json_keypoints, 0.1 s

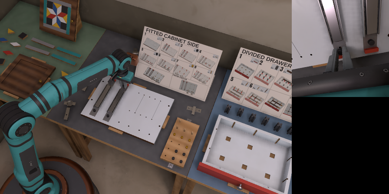R 615 -361 49, 0 0 -100, 20 98 0, 11. Camera -249 -678 1425, 51 11 -85, 21 -98 -1
{"arm": {"points": [614.7, -361.0, 168.7, 611.8, -376.1, 48.7, 618.1, -345.5, 48.8]}}

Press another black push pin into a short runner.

{"arm": {"points": [613.7, -361.4, 161.1, 612.0, -371.1, 41.1, 616.1, -351.3, 41.1]}}
